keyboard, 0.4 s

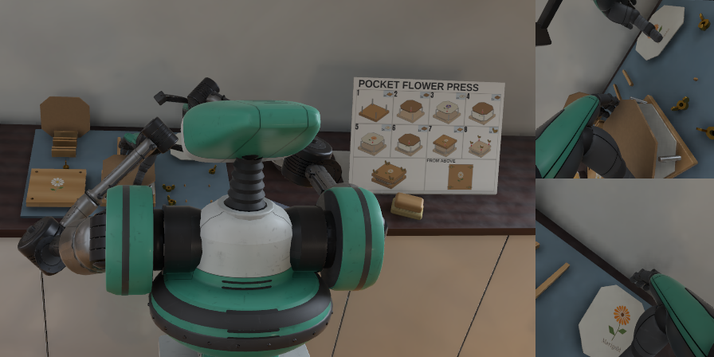R -68 1133 1665, 0 100 -1, -15 1 99, 96, tips 15 -28 114, 21 121 115, 4 122 115, -13 123 112, -29 119 90. L -186 1115 1466, -35 94 -1, 13 3 -99, 96, tips 15 21 118, 21 -116 119, 4 -114 121, -13 -111 119, -28 -107 101. Base. Camera 1184, 7 60 80, 99 -12 0

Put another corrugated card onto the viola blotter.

L> f10
